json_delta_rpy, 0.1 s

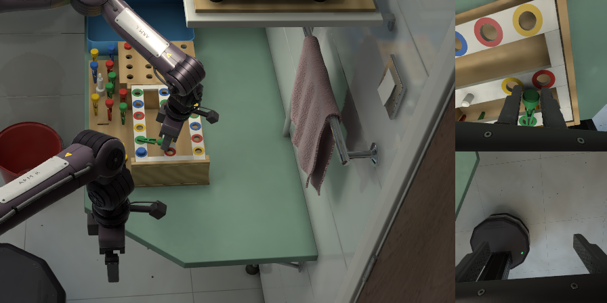R 419 -310 1062, 0 0 -100, 0 -100 0, 110. L 554 154 856, -18 6 -98, -33 -94 0, 24. Base. Camera 446 -1114 2317, 14 64 -76, 99 -10 9

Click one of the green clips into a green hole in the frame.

{"left": {"grip": 0.00}}
